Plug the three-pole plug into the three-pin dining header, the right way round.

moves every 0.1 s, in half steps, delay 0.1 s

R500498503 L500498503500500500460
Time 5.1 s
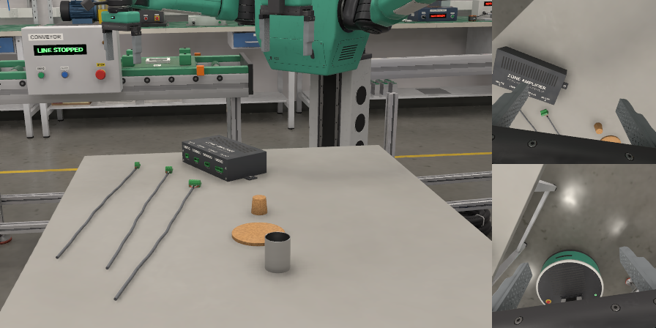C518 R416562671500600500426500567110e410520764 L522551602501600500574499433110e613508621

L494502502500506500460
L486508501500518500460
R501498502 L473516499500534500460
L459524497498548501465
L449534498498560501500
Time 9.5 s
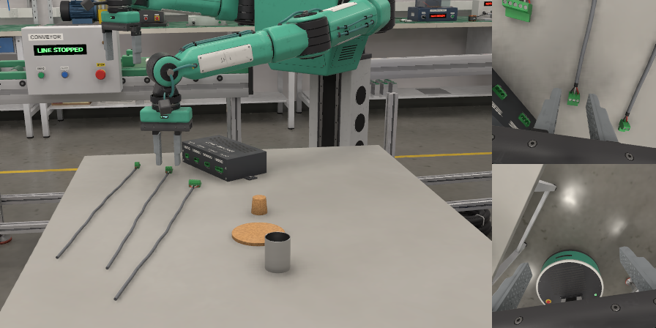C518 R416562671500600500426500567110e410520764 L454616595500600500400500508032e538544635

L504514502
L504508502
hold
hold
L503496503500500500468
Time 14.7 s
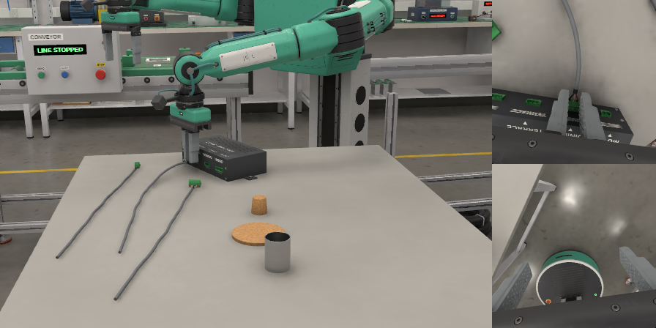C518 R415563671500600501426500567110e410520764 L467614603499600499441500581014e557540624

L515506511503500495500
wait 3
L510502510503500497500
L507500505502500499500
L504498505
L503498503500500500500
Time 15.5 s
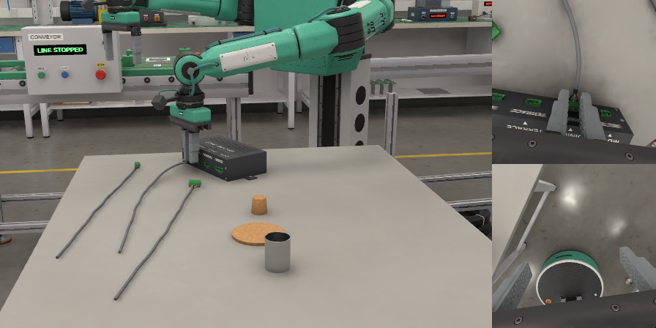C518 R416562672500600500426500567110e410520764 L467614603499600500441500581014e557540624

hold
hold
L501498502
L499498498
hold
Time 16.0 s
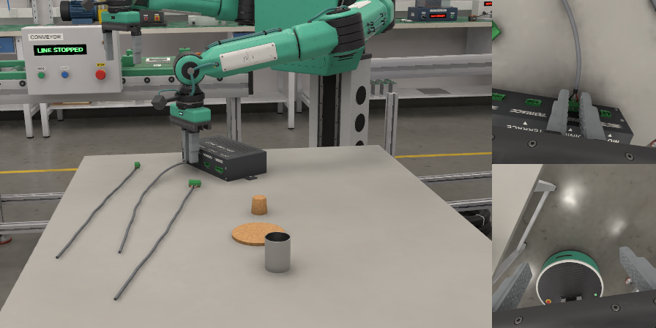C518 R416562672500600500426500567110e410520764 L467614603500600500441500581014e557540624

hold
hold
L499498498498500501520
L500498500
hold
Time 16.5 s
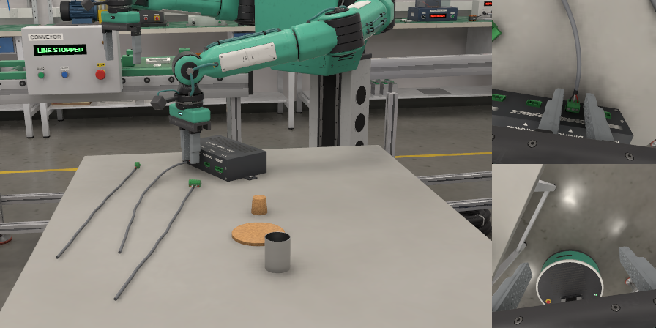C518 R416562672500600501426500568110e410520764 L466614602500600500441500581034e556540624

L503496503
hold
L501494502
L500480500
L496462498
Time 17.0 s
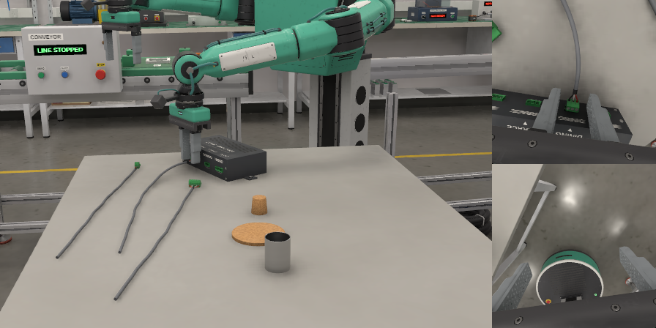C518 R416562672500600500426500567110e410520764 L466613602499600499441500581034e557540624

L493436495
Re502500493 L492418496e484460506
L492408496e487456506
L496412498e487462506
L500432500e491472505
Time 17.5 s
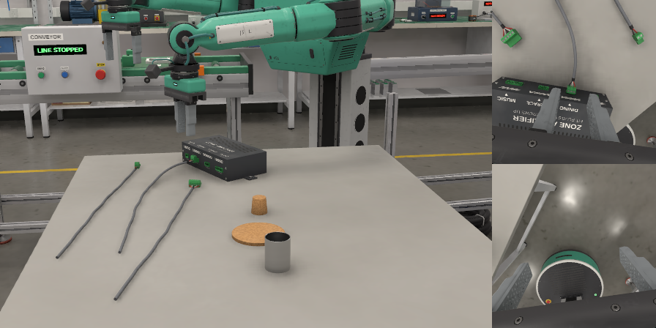C518 R416562672500600500426500567110e410519764 L464593601499600499441500581034e555530624

L500452500e489478506
L500474500e489488506
Le491502505
hold
hold
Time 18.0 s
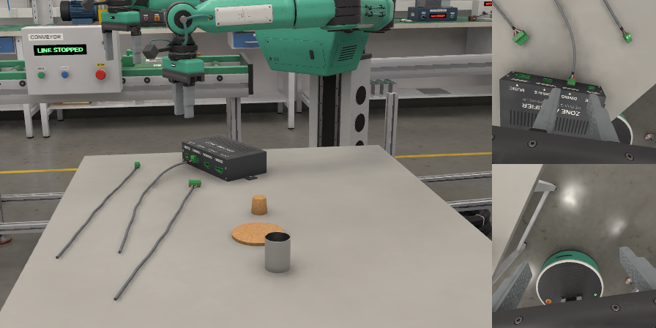C518 R416562672500600500426500567110e410520764 L464586601499600499441500581034e555526625

hold
hold
hold
hold
hold
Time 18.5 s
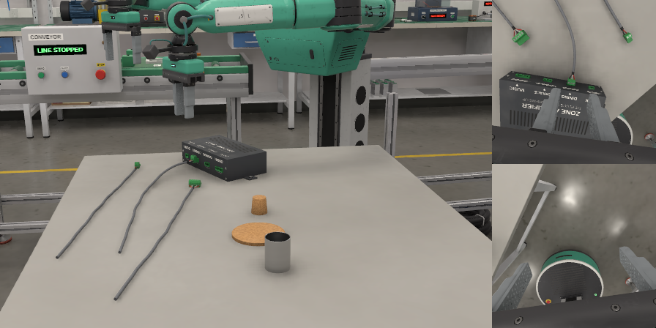C518 R416562672500600500426500567110e410520764 L464587601499600499441500581034e555526625

hold
hold
hold
hold
hold
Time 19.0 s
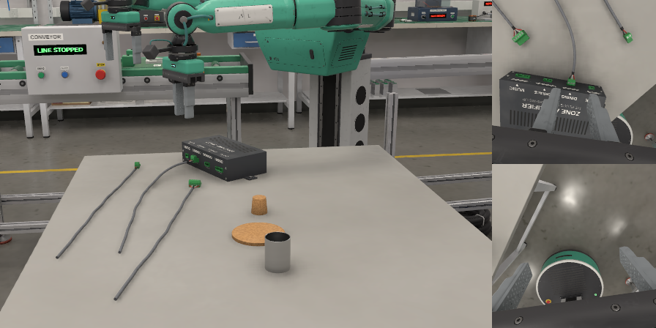C518 R416562672500600500426500567110e410520764 L464587601499600499441500581034e555526625

done
